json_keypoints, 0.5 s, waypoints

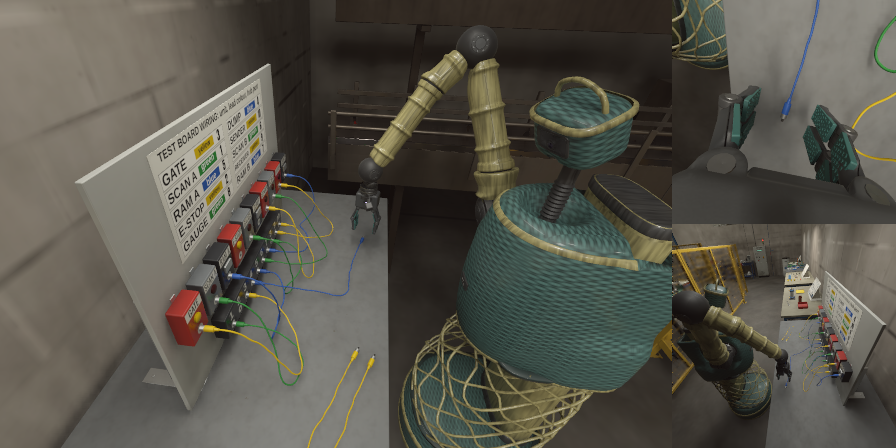R 508 -287 92, 1 5 -100, 97 -23 0, 67. Base. Camera 539 746 831, 6 -81 -58, -100 -10 2
{"arm": {"points": [507.4, -292.5, 212.2, 465.7, -276.5, 92.5, 550.6, -297.0, 92.1]}, "base": [0.0, 0.0, 0.000]}

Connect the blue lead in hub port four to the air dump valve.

{"arm": {"points": [515.6, -290.8, 185.3, 497.7, -281.1, 65.5, 535.1, -290.7, 65.3]}, "base": [0.1, 0.1, 0.000]}
